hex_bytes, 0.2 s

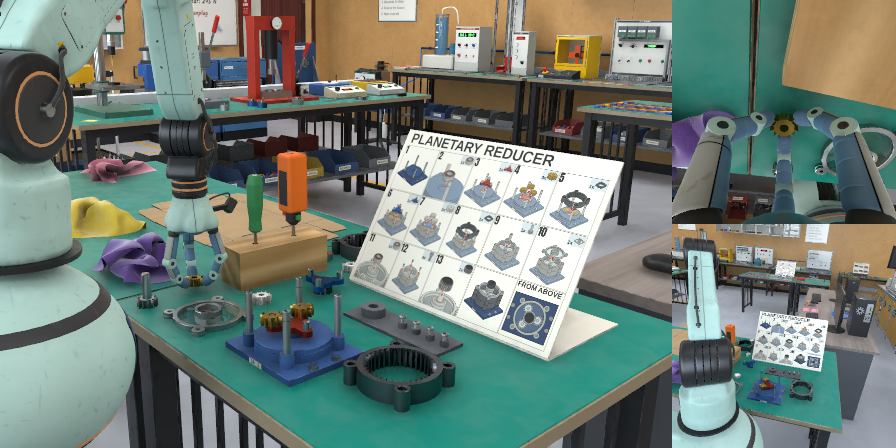R -248 429 1166, 0 100 0, 34 0 -94, 25, tips 0 -20 146, 18 10 145, -18 10 145. Base. Camera 452, 0 27 96, 100 0 0

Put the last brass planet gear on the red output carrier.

7BC8796C6803803739ECF800800800800800800800800800800800800
